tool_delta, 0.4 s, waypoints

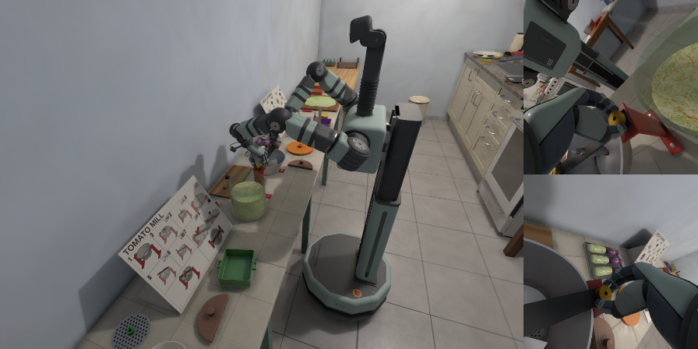R 29 683 1276, -1 100 0, -27 0 96, 21, tips 13 22 104, 19 56 105, 5 55 105, -8 36 47. L -52 685 1062, 0 100 2, -97 0 23, 21, tips 13 -23 104, 20 -56 105, 6 -56 105, -8 -36 47. Base. Camera 1629, -3 57 82, 100 5 0

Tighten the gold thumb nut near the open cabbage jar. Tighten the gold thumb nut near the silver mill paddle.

R498499501500500537502t500499500i500501500m500501500r500500500 L500499500501501536501t500501500i500499500m500500500r500500500 B500500500
